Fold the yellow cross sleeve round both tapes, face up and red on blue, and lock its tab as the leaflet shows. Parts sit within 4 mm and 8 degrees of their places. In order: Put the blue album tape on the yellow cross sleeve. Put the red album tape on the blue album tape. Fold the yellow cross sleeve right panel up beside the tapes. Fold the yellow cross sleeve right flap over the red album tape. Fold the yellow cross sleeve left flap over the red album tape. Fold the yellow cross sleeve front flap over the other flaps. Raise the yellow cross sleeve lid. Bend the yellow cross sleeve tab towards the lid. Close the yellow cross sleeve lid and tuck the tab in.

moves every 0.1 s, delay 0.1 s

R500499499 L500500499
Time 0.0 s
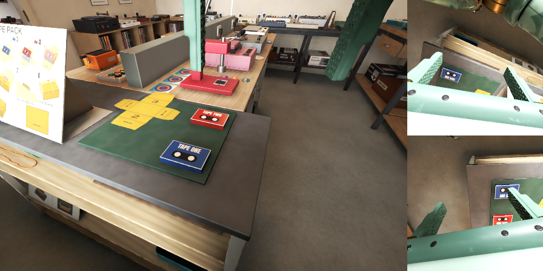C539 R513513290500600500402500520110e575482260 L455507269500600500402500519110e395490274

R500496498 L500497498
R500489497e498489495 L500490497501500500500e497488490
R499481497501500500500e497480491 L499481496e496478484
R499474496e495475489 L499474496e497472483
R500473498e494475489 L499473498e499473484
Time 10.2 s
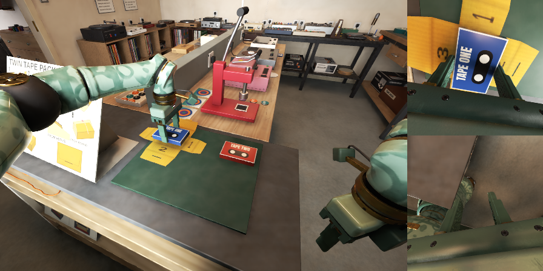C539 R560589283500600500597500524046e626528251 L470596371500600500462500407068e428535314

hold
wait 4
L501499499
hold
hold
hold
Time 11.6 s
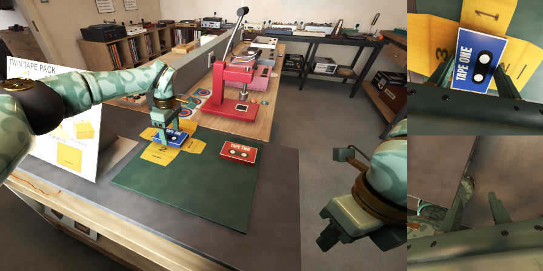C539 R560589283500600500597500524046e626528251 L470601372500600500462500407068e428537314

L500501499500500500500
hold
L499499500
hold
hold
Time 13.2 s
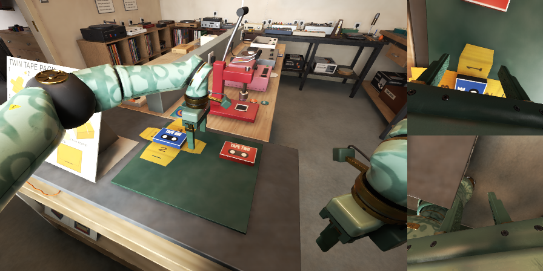C539 R560589283500600500597500524046e626528252 L497595363499600499463499407087e445534315

L554500481
L550500482
L537500486
L525500491
L512500496
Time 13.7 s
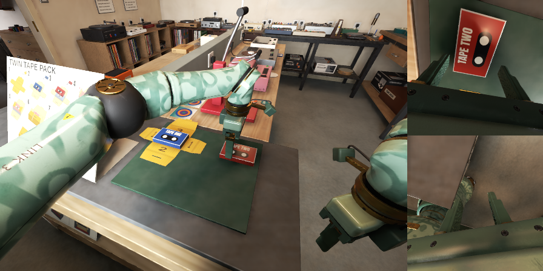C539 R560589283500600500597500524046e626528252 L523595354499600499464499407087e467536310

hold
hold
hold
hold
hold
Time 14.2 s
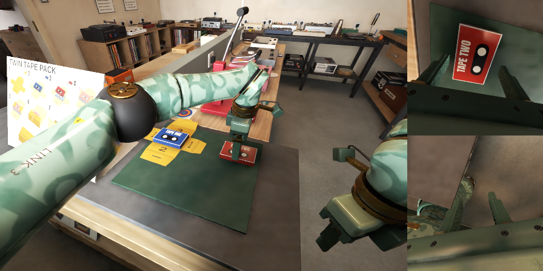C539 R560589283500600500597500524046e626528252 L526595353500600500464500407087e470536309

L499499500
hold
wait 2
L501506500501500500500
L502512501
L502514501
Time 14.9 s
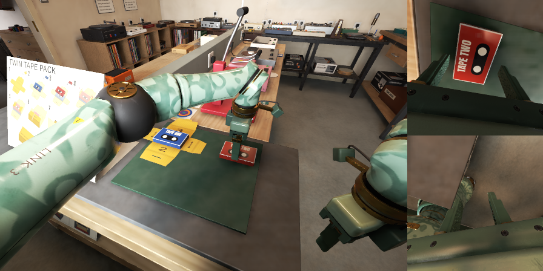C539 R560589283500600500597500524046e626528252 L526595353500600500464500407087e470537309

L502512500
L501507499
hold
hold
L500499500500500500476
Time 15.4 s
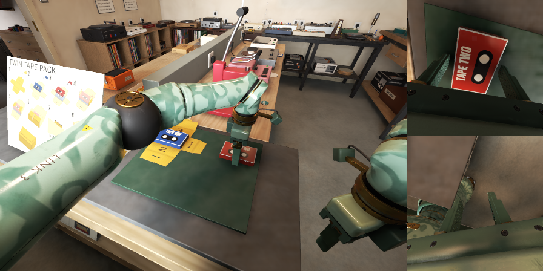C539 R560589283500600500597500524046e626528252 L527601354500600500464500407087e471540309

hold
hold
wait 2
L499500499500500500494
hold
hold
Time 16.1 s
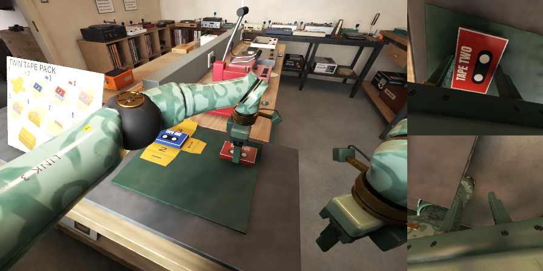C539 R560589283500600500597500524046e626528252 L527601354500600500464500407068e471540309

hold
L500493500
L499486500
L492480502
L481478506
L465483511500501500500
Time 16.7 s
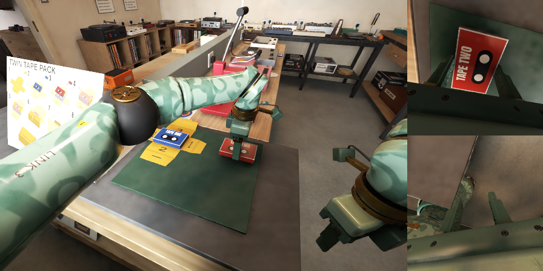C539 R560589283500600500597500524046e626528251 L527598354500600500463500407068e470537309

L452490515e457494513
L444496518
L441499519
L440499519500501501500
L440499519
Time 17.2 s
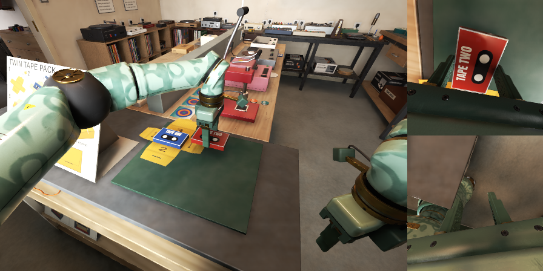C539 R560589283500600500597500524046e626528251 L501592362500600501463501407068e448533314

L442500519
L446500517
L459499513500501500500
L474499508
L488499504
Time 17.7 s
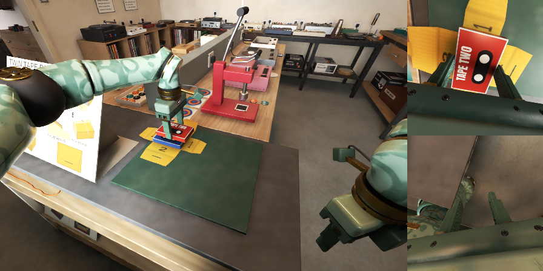C539 R560589283500600500597500524046e626528251 L473592371500600500461500408068e430532314

L496499501
hold
hold
L499505499500499500500
L499511499499498500500
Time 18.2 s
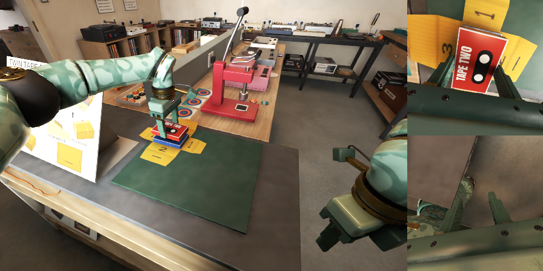C539 R560589283500600500597500524046e626528252 L470592372500600500461500408068e428532314

L499512499499498500500
L500508499500499500516
L500504499
hold
hold
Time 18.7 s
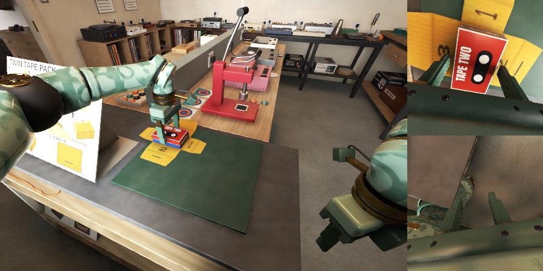C539 R560589283500600500597500524046e626528252 L469597372500600500463499407084e428535314

L501500499
L508501495
L518504492
L530507487500501500500
L538509484
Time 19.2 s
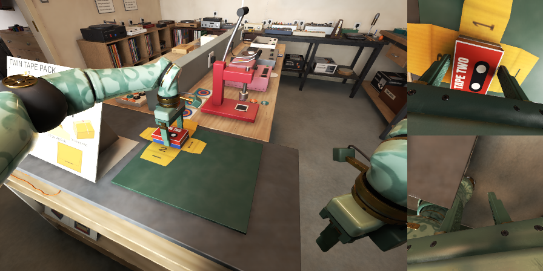C539 R560589283500600500597500524046e626528252 L474598370499600500463499407084e430536314

L534510486500501500500
L524510490
L513508494
L504505498
L501504499500501500500
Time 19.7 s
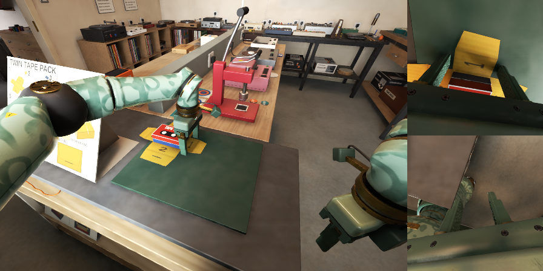C539 R560589283500600500597500524046e626528252 L487603365499600500462500407084e437538315

hold
hold
hold
R497500503500507499500 L500504499500500500483
R493500507500516499500
R487500512500528499500 L500501499
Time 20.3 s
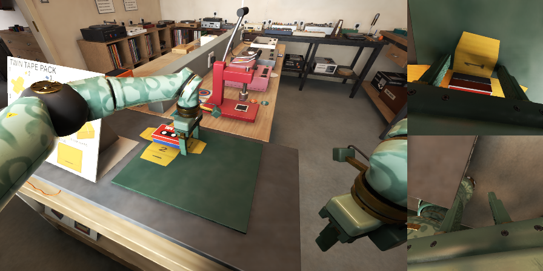C539 R560589284500600500598500520046e625528253 L487603365499600500461500408080e438538315

R483501516501537499500 L500498500
R480501518501544498500e481502526 L501497500500498500500
R478501519501547498500e479503527 L502497500500495500497
R477501519501549499500e477505526 L505498500500492500500
R478502519502549499500e477507524 L507499501500489500500
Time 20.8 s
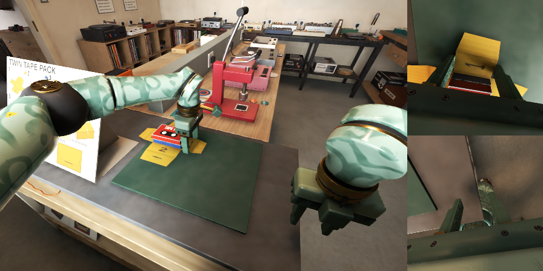C539 R551589292502600500589498454046e617529265 L488602365499600500464500407069e438538315

R478501520502549499500e478509522 L508499502500486500500
R478501519502548499500 L508499502500485500500
R478502519502548498500 L509499501500486500500
R478502519503548498500 L508499501500486500500
R477501519503548499500 L507499502500486500500
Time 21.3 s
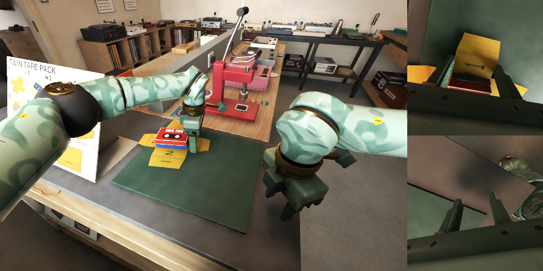C539 R539590302504600500519499402046e605534277 L492602366499600500488500401069e443539315

R478503519503547499500 L506499502500485500500
R482509516503539499500 L506500501500485500500
R486516512503530499500 L506500501500485500500
R491518506502519500500 L506499501500486500500
R497516502501509500500 L505499502500486500500
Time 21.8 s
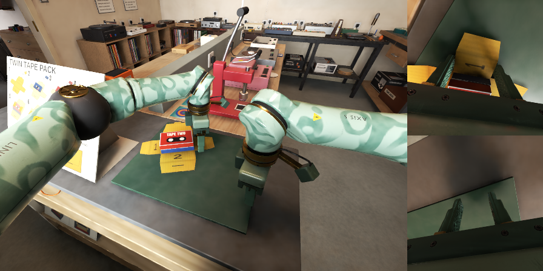C539 R529594311506600500447504416046e593541284 L496603367499600499515500401069e448540315

R499510500 L504499502500486500500
L504499501500486500500
L503499501500485500500
L503499501500485500500
L503499501500485500500
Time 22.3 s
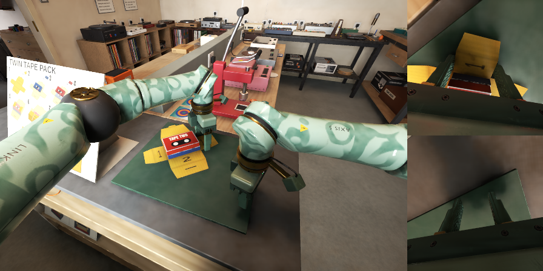C539 R527599312506600500440504420046e591545285 L498602368499600499541500409069e452541314

L502499500501486500500
L501499500501486500500
L500499500500485500500
L500499500499485500500
L500499499500486500500
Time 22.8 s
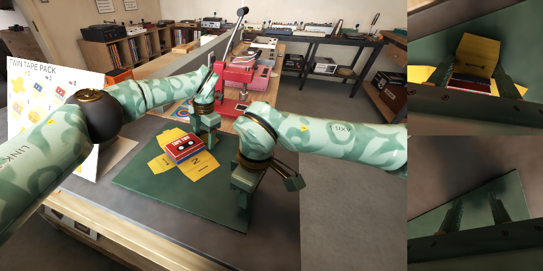C539 R528599312506600500440504420046e592544285 L499602369500600500564500423069e454541314

L500499499500486500500
L500499499500486500500
L500500498500485500500
L499500497500485500500
L498499497500485500500
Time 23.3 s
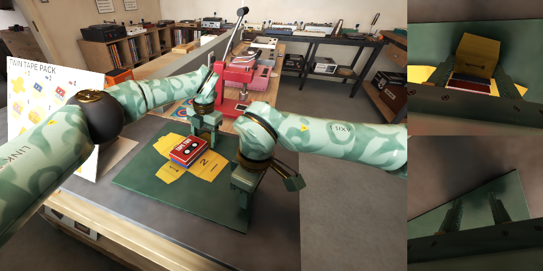C539 R527599312506600500440504420046e592544285 L499602369500600500582500443069e453542314

L498499497500486500500e495504501
L498499497500486500500
L498499496500486500500
L498498496500485500500
L497499495500485500500
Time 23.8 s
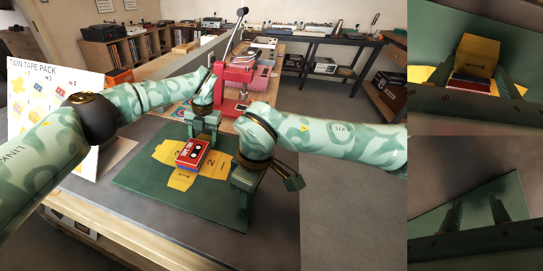C539 R528599312506600500440504420046e592545284 L498603368500600500594500467069e450543314

L497499494500486500500
L497499494499486500500
L498499494499486500500
L497499493500485500500
L497499492500485500500
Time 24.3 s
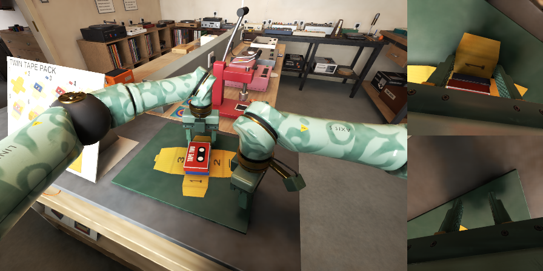C539 R528599312506600500440504420046e592545285 L497602365500600499600500493069e446543315

L497499492500486500500
L497499492500486500500
L497499491500486500500
L497499490499486500500
L498499490499485500500
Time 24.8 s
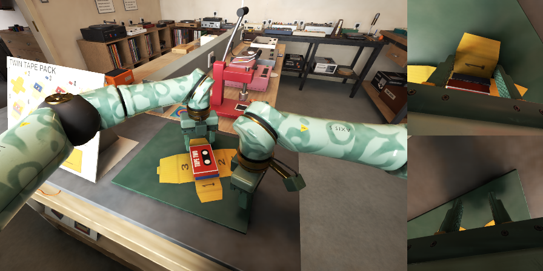C539 R528599312506600500440504420046e592545285 L495602361500600500598500520069e440544315

L498499490500485500500
L497500490500486500500
L498500489500486500500
L498499490500487500500
L499499492500490500500
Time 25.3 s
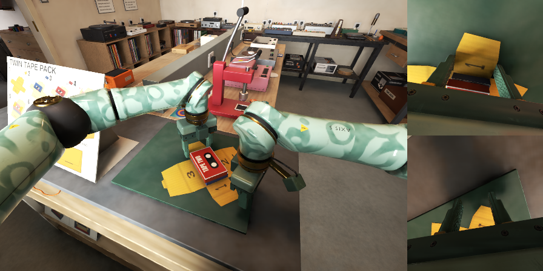C539 R528599312506600500440504420046e592545285 L494603356500600500589500546069e436545315

L499500494500494500513
hold
hold
hold
hold
hold
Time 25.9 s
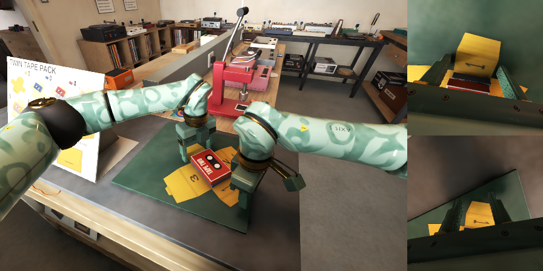C539 R528599312506600500440504420046e592545285 L494603353500600500584500555082e434546315

L502497495500500500508
L505495490
L511495480
L516497473
L516498473500501500500
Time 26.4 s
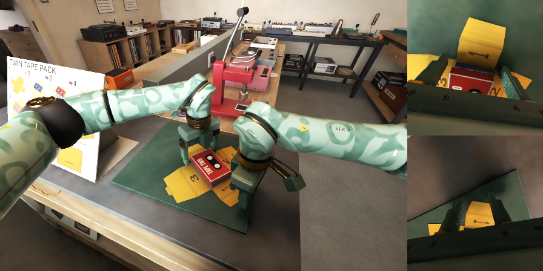C539 R528599312506600500440504420046e592545285 L496602349500600500584500555090e433545315

L512499479500501500473
L507500488
L504500497
hold
L500500500499500500520
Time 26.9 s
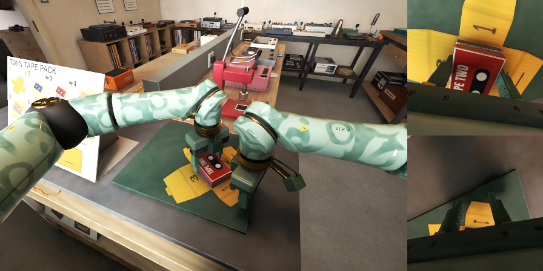C539 R528599312506600500440504420046e592545285 L502601341500600500584500554069e435546315

hold
L500499499500500500500
hold
hold
hold
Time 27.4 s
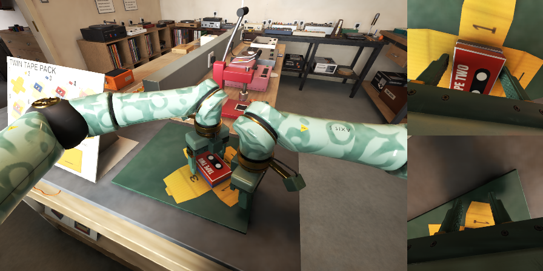C539 R528599312506600500440504420046e592545285 L502601341500600500584500554089e435545315

R502502500500501500500 L495500507
R504505499500502501500 L490499515500501500500
R504507499 L484499528500503500500
R502508499500501500500 L480499538501507500500
R501506499 L481500544503515500500
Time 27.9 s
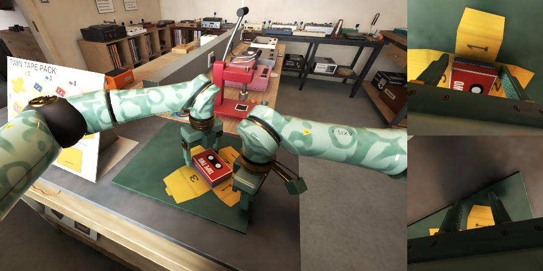C539 R529601312505600500439504421046e593546284 L498601347500600500585500552089e434545315

R500504499 L485501546504522499500
L491502535504520500500
L495504522503514500500
L499504510502508500500
L500504503
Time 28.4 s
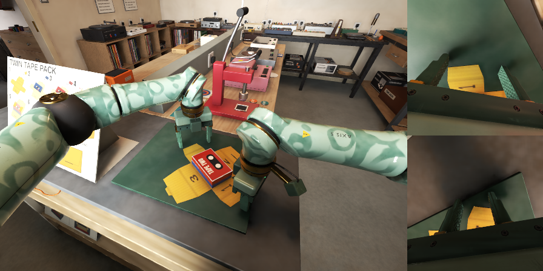C539 R529602312505600500438503421045e593547284 L491603367501600504597498523089e439543315

L500502501
hold
hold
R497502505 L503501496
R494500510 L506500491501499499500
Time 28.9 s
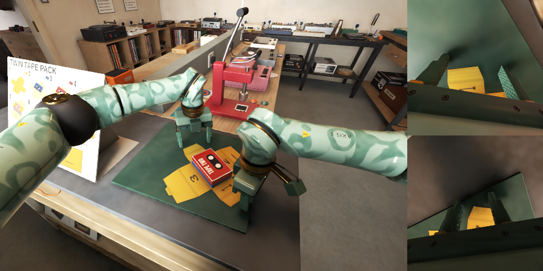C539 R529602313505600500438503422045e593547284 L491603368500600504597499523089e440544315

R494497510 L506496491
R497494504 L502494496
R501497498 L500497500
R503503495 L498504503
R501505498 L500505501
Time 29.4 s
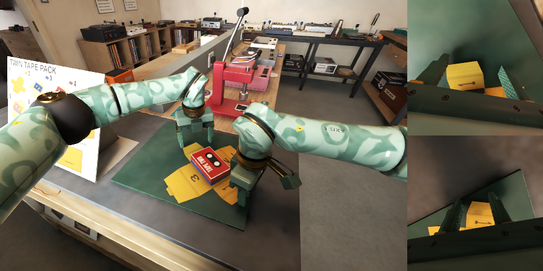C539 R528602314506600500438504421046e591546285 L492602366501600505597498523089e438543315

R497501504501501501500 L503501495499500499500
R496497505504500503500 L504497494496500497500
R497494503507500506500 L502493496492500495500
R498489504510498508500 L503488495489502494500
R497485505511495508500 L504485493488505494500
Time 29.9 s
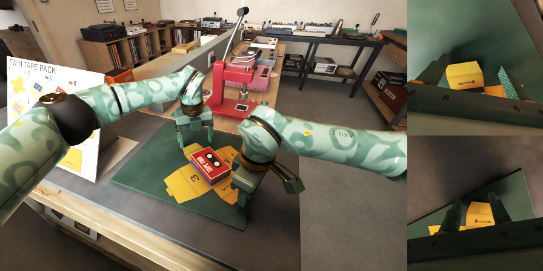C539 R527601315500600506438505421046e593547283 L492601365505600498597496522089e439543315

R495483507510488507500 L506483490490512494500
R493483509509480505500 L507482486492520493500
R491483512510471502500 L507481481495528491500
R489484513511466498500 L507482478498533489500
R487486514511463497500 L505483476501536486500
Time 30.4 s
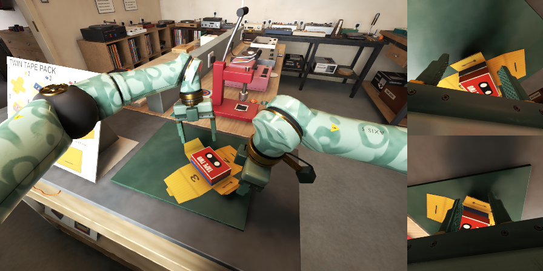C539 R524592320487597521469516406046e598546281 L496592358513597480598484489089e442540315

R486489514511461498500 L503485475503536483500
R485493514509461501500 L501489475507534482500
R485495512506461504500 L500492476512531480500e457514494
R487497510503466508500 L499494479515523480500e455520491
R489497509500473511500 L499497482516515481500
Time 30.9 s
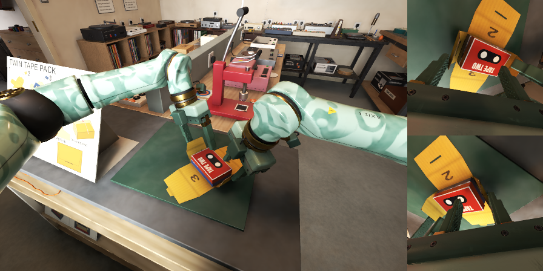C539 R517588327470593521535531412046e597543282 L497586345530593481564465431089e426541314

R492497508497482513500 L502498485513505484500
R493497509495490513500 L504498488510498486500
R494498509495496509500 L505499490506496490500
R495500508496498505500 L505500490503498495500
R496502507495499500500 L505502491504499500500
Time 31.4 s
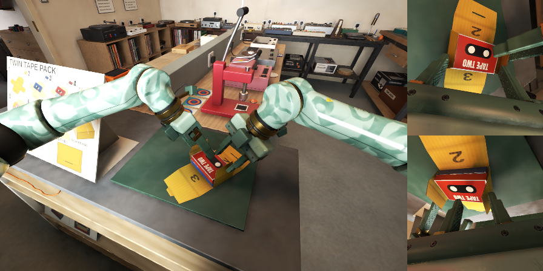C539 R513587332449586505549534420046e596550282 L498585339551586497552467421089e408550308

R497504506493500496500 L504505493506500504500
R497505505490500493500 L504508494510500506500
R498507503488500492500 L503509495512500508500
R499507503487501491500 L502510496513500509500
R499508502487501492500 L502510497513500509500
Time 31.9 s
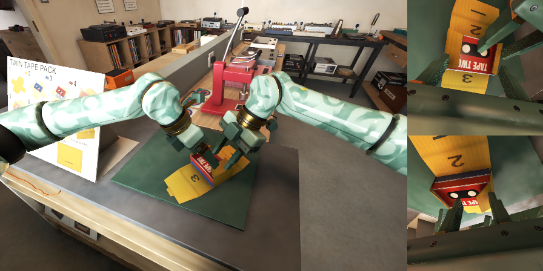C539 R511589334455589491552518416046e586546287 L500589336544589510554482418089e409550308

R500507501491500494500 L501510498510500506500
R500506500495500496500 L500507500506500504494
R500504501 L500504500
R499503502
L500501500
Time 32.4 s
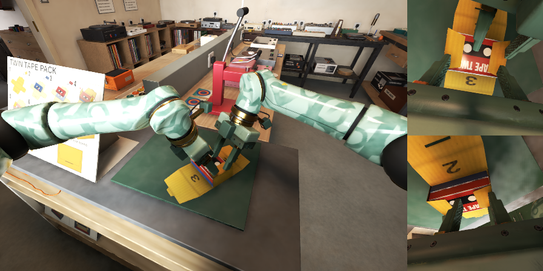C539 R511592335464590477552500415046e576544290 L500593336535591524555501417083e411548310

hold
hold
R501500501501500500500 L500501499
R502497502502500499490 L500502499
R508495506504499495500
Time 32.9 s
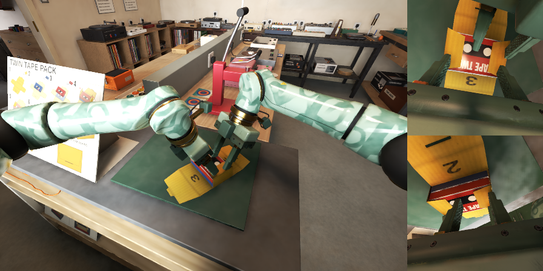C539 R511592335464591477552500415046e575543290 L500593336535591524555501417083e411548310

R513494510507498490475
R520497515511498484500
R527501519515498479485
R531506522514497479500
R532511525511497483500
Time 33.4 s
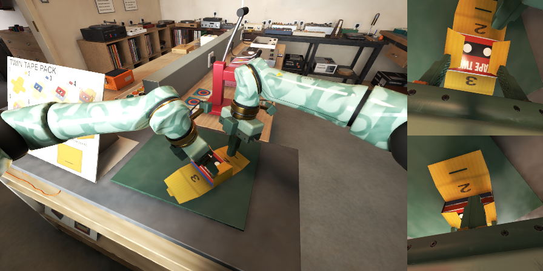C539 R519591341485599491555501416000e574536290 L500593336535591524555501417083e411548309

R532518527507499489500
R529523525503500495500
R521522518501500498500
R511516511
R505509505
